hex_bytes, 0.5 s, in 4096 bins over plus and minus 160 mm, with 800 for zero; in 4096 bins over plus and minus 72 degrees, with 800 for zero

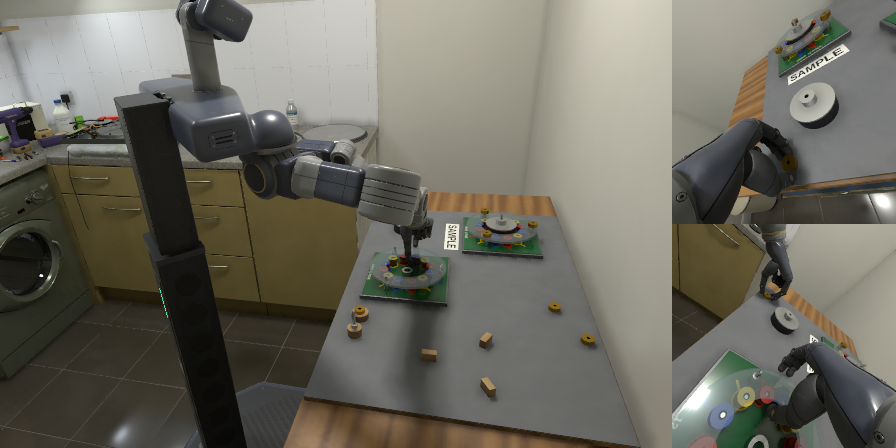R 159 646 1094, 0 100 5, 28 -4 96, 50, tips 15 13 125, 24 78 126, 6 79 125, -10 41 58, -22 40 52. L 107 676 1382, 0 100 -1, -100 0 -6, 20, tips 14 -29 125, 24 -64 126, 6 -62 125, -10 -40 66, -22 -39 60. Base. Camera 707, -3 45 89, 100 6 0

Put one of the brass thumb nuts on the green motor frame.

7DA8036F07FD8038336E67FE8208018008008008008008008037FC8317F9800826A5181354A7FF8017E8F938057927DE7F68427E98018387EA8018007CA8108007C5800800800
